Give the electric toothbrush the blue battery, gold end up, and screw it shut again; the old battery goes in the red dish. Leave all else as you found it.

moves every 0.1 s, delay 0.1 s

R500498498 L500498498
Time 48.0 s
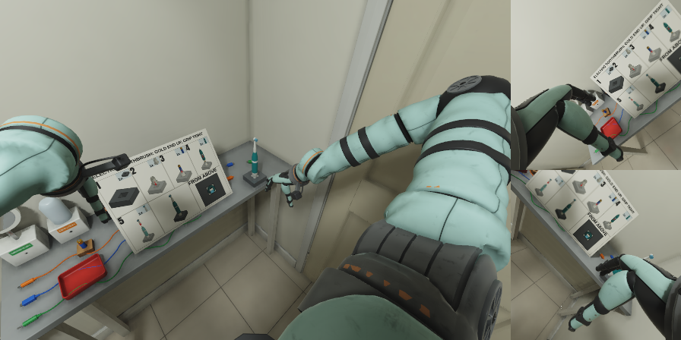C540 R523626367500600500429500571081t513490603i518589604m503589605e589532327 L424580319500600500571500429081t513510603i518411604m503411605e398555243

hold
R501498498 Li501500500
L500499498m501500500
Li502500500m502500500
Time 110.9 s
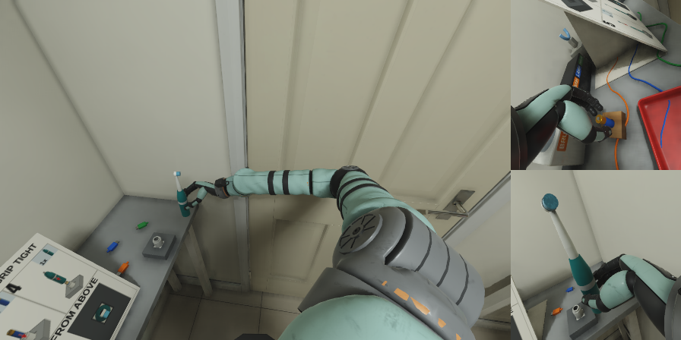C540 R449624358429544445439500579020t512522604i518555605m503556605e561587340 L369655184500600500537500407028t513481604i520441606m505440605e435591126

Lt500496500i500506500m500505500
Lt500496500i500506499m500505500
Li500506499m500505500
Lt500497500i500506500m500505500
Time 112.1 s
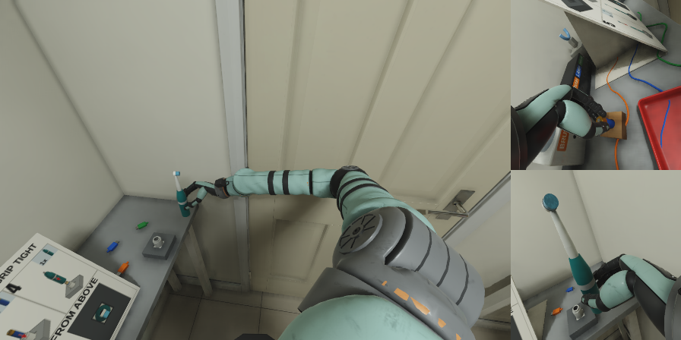C540 R449624358429544445439500579021t513522605i518555605m503556605e561587340 L369654184500600500538500407007t513473604i520455605m505452605e435591126

L503472500t500494498
L507465500499501500500
L517466502500505500500
L531473504500512500500t500493498
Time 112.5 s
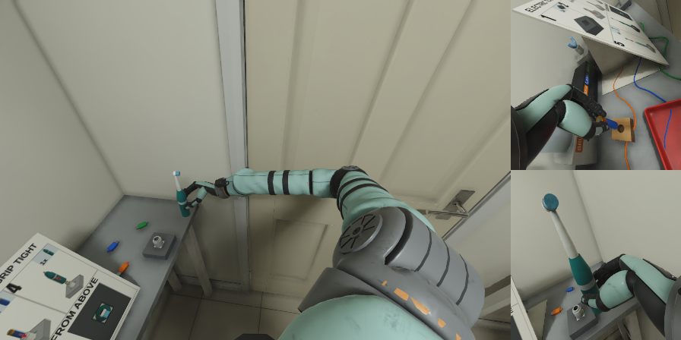C540 R449624358429544445439500579021t513522605i518555605m503556605e561587340 L373641185500600500535500406007t513473604i520455605m505452605e436581121

L540479507500517499500t501492498i500504499m500505498
L544483510500519499500
L544487515500519499500e509492495
L541489520501519498500e502495498
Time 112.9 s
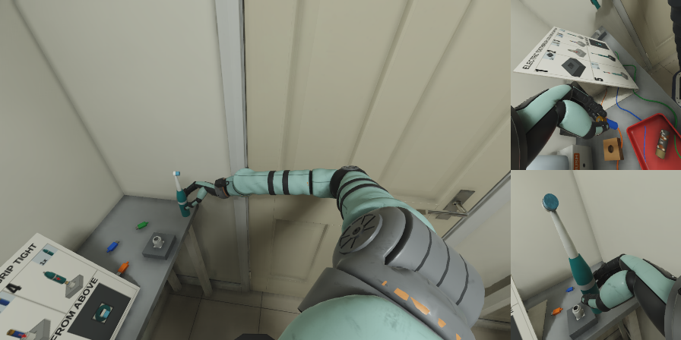C540 R449624358429544445439500579021t513522605i518555605m503556605e561587340 L390634189499600499509499400007t513473604i521455606m506452605e441575117

L538490526501520498500t500492498e492496501
L535491532500519498500e481497505
L532493538500518497500e470500510
L529494544501517497500e461505517
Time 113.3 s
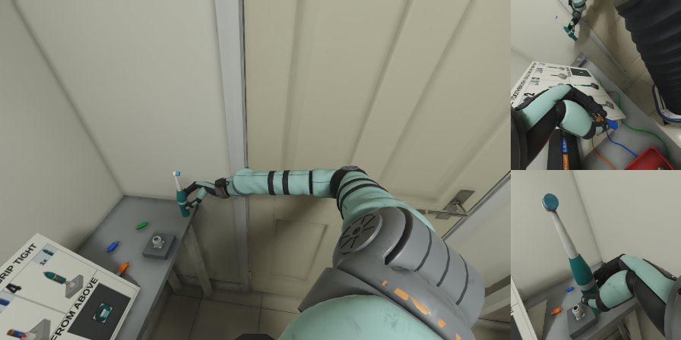C540 R449624358429544445439500579021t513522605i518555605m503556605e561587340 L406631203502600499481499402007t513473604i521455606m506452605e433574119

L525495548501515498500e455510525
L521496550501513498500e453516532
L517498551501510498500e456523540
L514499553501507499500e462530546
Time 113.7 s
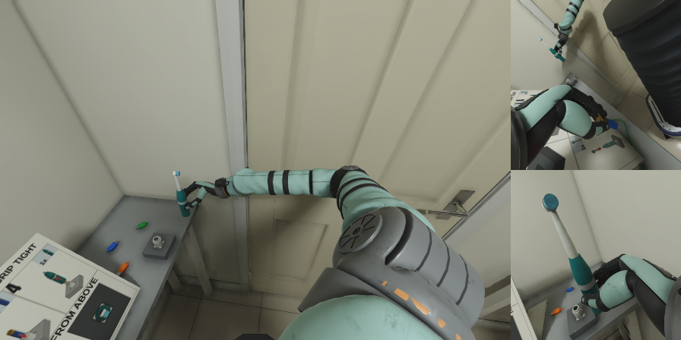C540 R449624358429544445439500579021t513522605i518555605m503556605e561586340 L415630224504600498463500407007t513473604i521456606m506452605e414581133

L511499554501506499500e468533551
L509500554501504500500e474533554
L508501554501502500500e479530556
L506501554e485527557
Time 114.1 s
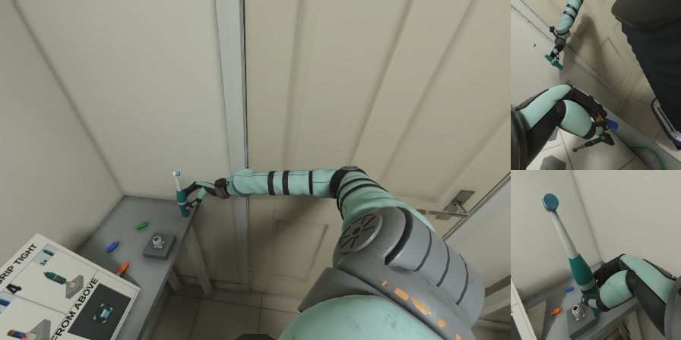C540 R449624358429544445439500579021t513522605i518555605m503556605e561587340 L419631247505600498457500410006t513473604i521456606m506452605e402594156

L505501554501499500500
L504501555501497501500
L503501555501495502500
L503501554501494502500
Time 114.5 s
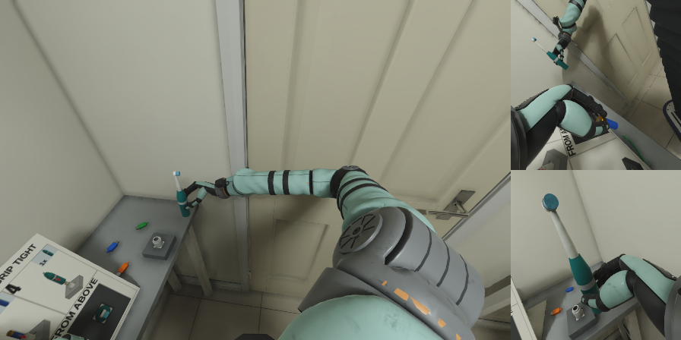C540 R449624358429544445439500579021t513522605i518555605m503556605e562587340 L421632271504600498461500408006t513473604i521456606m506452605e398602180

L502501554501494501500e506511553
L501501554501492501500
L501501554501491502500
L502501554501490503500
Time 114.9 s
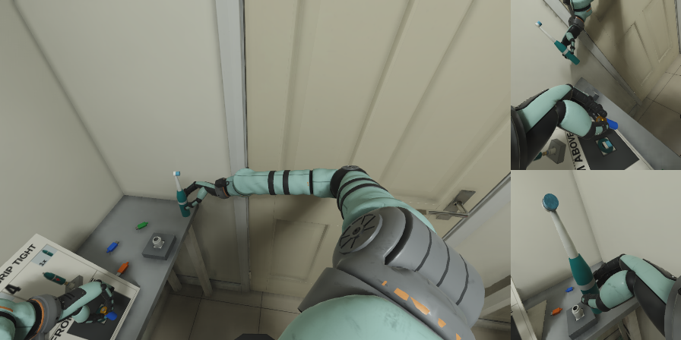C540 R449624357429544445439500579021t513522605i518555605m503556605e562586340 L421633294503600498471499404006t513473604i521456606m506452605e401605203

L502500554501488502500
L502500554502487502500
L502499553502487502500t501492498
L503498553501486502500
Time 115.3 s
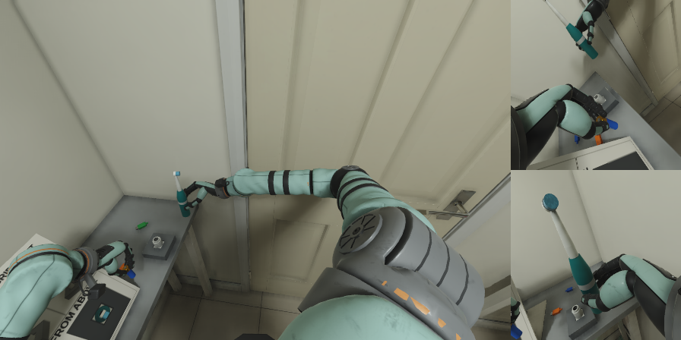C540 R449624357429544445439500579021t513522605i518555605m503556605e562586339 L421634318502600499490499401006t513473604i521456606m506452605e408602224

L504498552501485502500e518478548
L504497549501484502500e519474546
L503498542501486502500
L503503532502490501500
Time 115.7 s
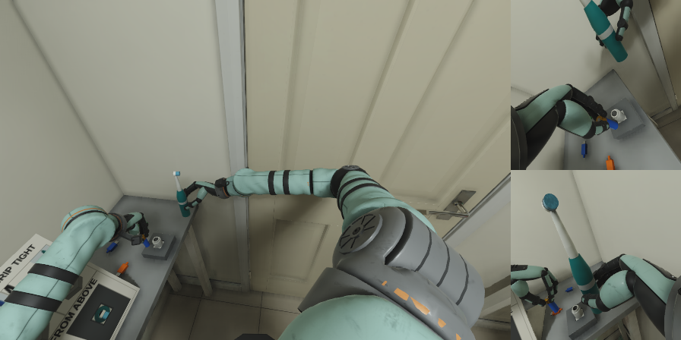C540 R449624357429544445439500579021t513522605i518555605m503556605e562586339 L422634339501600498512498401006t514473604i521455606m506452605e417592243

L502508519502493501500
L501512507
L501511500
Lt500493498
